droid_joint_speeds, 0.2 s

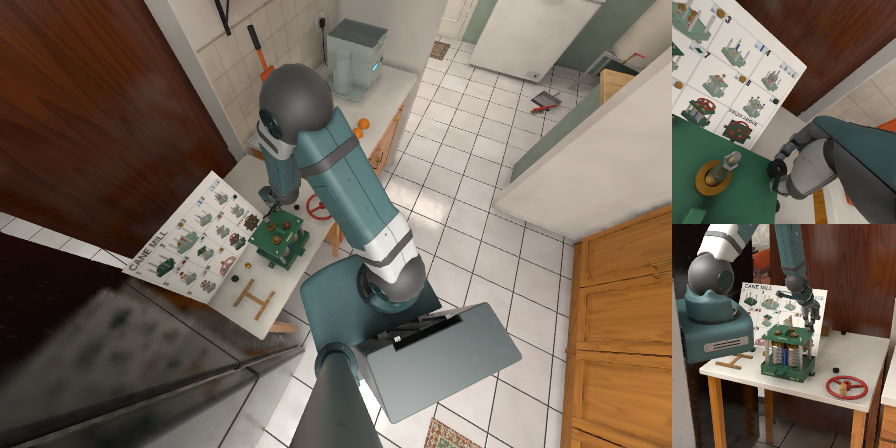R joints -26 38 127 -23 0, 490 223 186, 2 1 -100, 90 43 2, 11, tips 9 27 125, 19 62 127, 7 45 70. Torso joints 858. Base. Camera -2 151 929, 41 -15 -90, -35 -94 0

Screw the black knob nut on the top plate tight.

[0.00, 0.00, 0.00, 0.00, 0.00, 1.00, 0.004, -0.001, -0.005, 0.000, 0.000, 0.000, 0.000, 0.000, 0.000, 0.000, 0.000, 0.000, 0.00]
